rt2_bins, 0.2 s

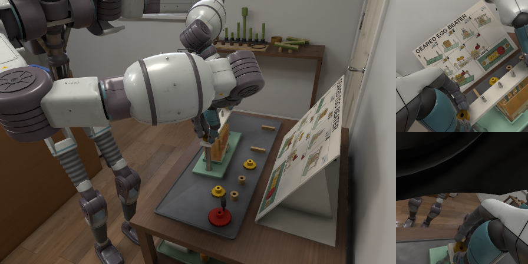R 638 103 154, -5 1 -100, -96 29 5, 17, tips 21 38 153, 34 76 155, 9 74 154. L 560 298 152, 5 1 -100, -98 -18 -5, 17, tips 21 -38 153, 34 -76 154, 8 -75 154. Base. Camera 1102 -403 605, -59 60 -54, 74 67 -6

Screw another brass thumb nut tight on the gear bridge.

0 128 128 128 128 127 68 251 128 130 128 128 128 128 128 128 128 128 128 128 128 128 67 252 128 128 128 128 128 128 128 128 128 128 128 128
